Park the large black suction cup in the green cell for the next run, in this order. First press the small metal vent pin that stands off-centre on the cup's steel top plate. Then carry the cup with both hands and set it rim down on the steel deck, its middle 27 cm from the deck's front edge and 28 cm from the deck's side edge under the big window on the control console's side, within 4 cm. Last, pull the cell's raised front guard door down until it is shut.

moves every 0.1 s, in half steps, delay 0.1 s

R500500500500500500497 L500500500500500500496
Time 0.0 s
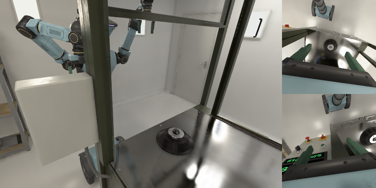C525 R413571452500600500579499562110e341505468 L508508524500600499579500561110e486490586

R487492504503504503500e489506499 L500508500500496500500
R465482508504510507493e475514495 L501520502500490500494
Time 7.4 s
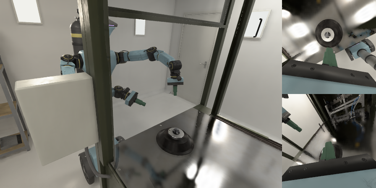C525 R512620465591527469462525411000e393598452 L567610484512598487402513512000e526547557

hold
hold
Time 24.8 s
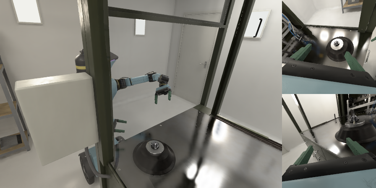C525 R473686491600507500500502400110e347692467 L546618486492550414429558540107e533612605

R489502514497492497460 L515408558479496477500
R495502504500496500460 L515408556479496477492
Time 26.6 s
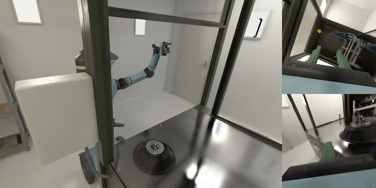C525 R471687493600505505505500400000e345691467 L559528543535476409499596474052e525607626

L510404562480486475500
L508404562480486475500
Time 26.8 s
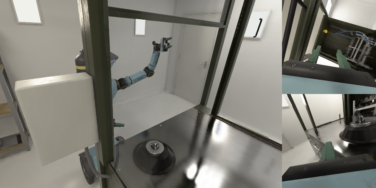C525 R471687493600505505505500400000e345691467 L561515552537463415512593465052e524603624

L511404564480486475500
L510410562481486477500
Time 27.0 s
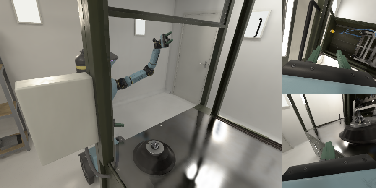C525 R471687493600505505505500400000e345691467 L562505559537454419523589460052e523599621

L508426550484488482500
L505446536488492487500
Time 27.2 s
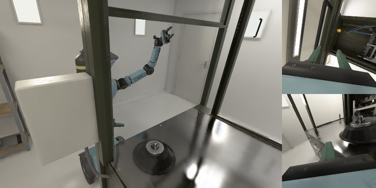C525 R471687493600505505505500400000e345691467 L563497564537447423530585456052e523597620

L503472518492496494500e493486498
L502492506
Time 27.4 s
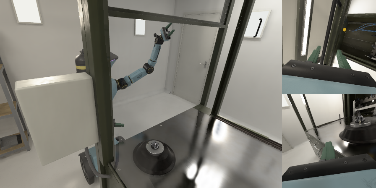C525 R471687493600505505505500400000e345691467 L564491568536442427536581454052e522594618

hold
L500502500500500500500
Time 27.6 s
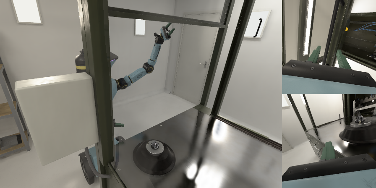C525 R471687493600505505505500400000e345691467 L564490569536441428537580453052e521593619

L503498495500500500492
L511480480
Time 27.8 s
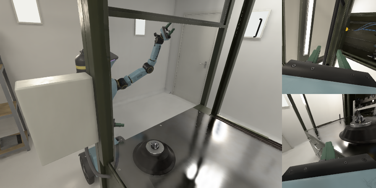C525 R471687493600505505505500400000e345691467 L564490569536441428537580453052e521593618

L518462461499500498484
L521456450
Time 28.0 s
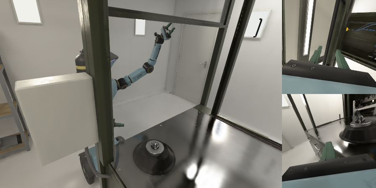C525 R471687493600505505505500400000e345691467 L566487566536441428537580453037e520588613

L522458454499500498492
L519468467
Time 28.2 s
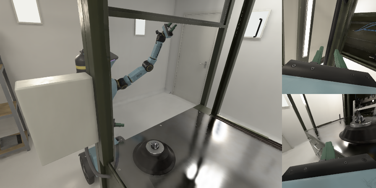C525 R471687493600505505505500400000e345691467 L568483560536440428537580453029e518581606

L512480478
L505490490
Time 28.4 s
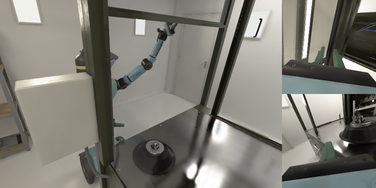C525 R471687493600505505505500400000e345691467 L570480557535440428537580453028e515577601

hold
hold
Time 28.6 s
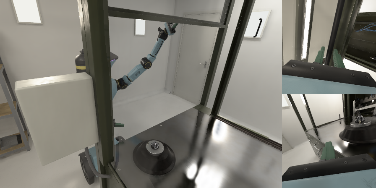C525 R471687493600505505505500400000e345691467 L570479556536440428538580453028e514577600

L501500502500500500472
L500500500
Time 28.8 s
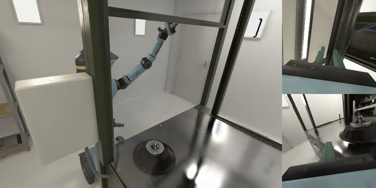C525 R471687493600505505505500400000e345691467 L570479556536440428538580453028e514577600

hold
hold
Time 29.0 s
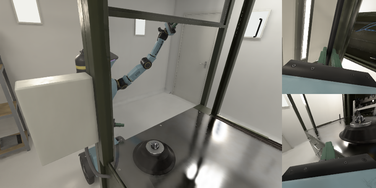C525 R471687493600505505505500400000e345691467 L571479556536441428537580453016e515577600

hold
L498500501
L498504501
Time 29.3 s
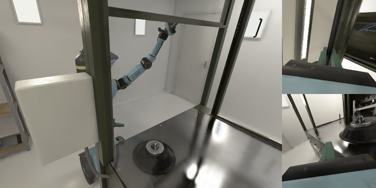C525 R471687493600505505505500400000e345691467 L571479556536441428537580452016e515577601

L498514501502500501500
L500530500505500503500
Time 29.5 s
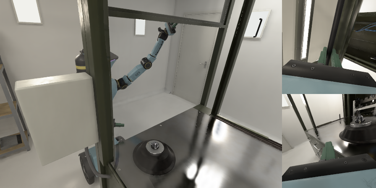C525 R471687493600505505505500400000e345691467 L571479556536440428537580452016e515578601

L502556499508500506500
L501578498512500507500
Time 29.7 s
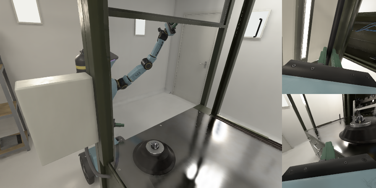C525 R471687493600505505505500400000e345691467 L571482556537441428536580452016e519583605

L503606497515500510500
L505624496519500513500
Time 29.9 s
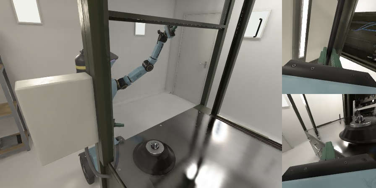C525 R471687493600505505505500400000e345691467 L570487556538443427535582454016e521586608

L507636494521500515500
L508636493521502515500
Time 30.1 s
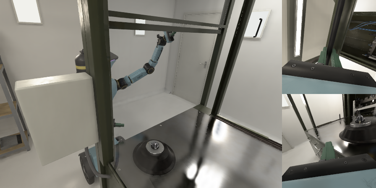C525 R471687493600505505505500400000e345691467 L570502556540449424531586459016e525600619

L508636493521502515500
L510636491521500515500
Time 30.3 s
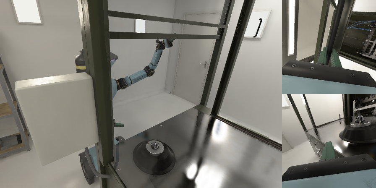C525 R471687493600505505505500400000e345691467 L570514556542454421528589463016e525608625

L510636491521500515500
L512638490522500517500
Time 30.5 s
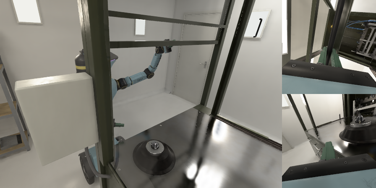C525 R471687493600505505505500400000e345691467 L570523556543459420525591467016e525612628

L512640490524500516500
L512642490524500516500
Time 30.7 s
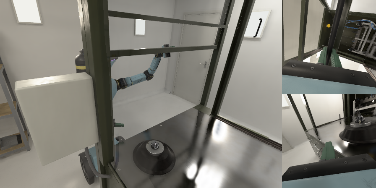C525 R471687493600505505505500400000e345691467 L570536556545465418522593472016e524619633

L514644490522500517500
Re500500500 L513644488524500518500e475554537
